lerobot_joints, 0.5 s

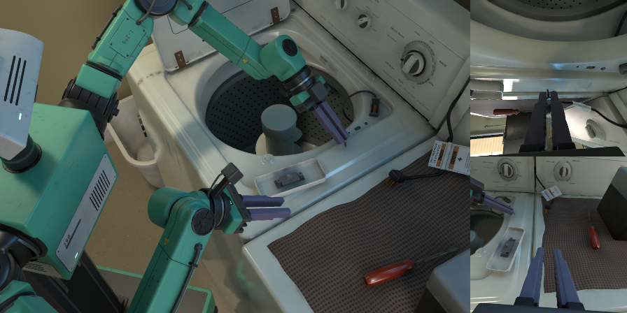R joints 79 32 -64 111 -125 68 38, 487 80 126, 64 51 -58, 62 -78 0, 15. L joints -26 124 -13 99 30 22 73, 568 344 32, 67 -38 -64, 49 87 0, 6. Torso joints 705. Camera 614 -422 979, -22 56 -80, 96 25 -9
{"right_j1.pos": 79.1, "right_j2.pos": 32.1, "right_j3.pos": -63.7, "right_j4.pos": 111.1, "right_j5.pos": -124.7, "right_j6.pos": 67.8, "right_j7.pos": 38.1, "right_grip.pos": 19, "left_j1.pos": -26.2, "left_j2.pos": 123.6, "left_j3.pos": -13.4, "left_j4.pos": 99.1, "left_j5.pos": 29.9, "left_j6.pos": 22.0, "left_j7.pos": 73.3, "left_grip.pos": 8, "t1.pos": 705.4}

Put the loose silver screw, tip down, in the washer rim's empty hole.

{"right_j1.pos": 79.1, "right_j2.pos": 32.1, "right_j3.pos": -63.8, "right_j4.pos": 111.0, "right_j5.pos": -124.8, "right_j6.pos": 67.8, "right_j7.pos": 38.1, "right_grip.pos": 19, "left_j1.pos": -16.7, "left_j2.pos": 117.8, "left_j3.pos": -16.5, "left_j4.pos": 108.9, "left_j5.pos": 31.9, "left_j6.pos": -1.4, "left_j7.pos": 78.5, "left_grip.pos": 5, "t1.pos": 705.3}
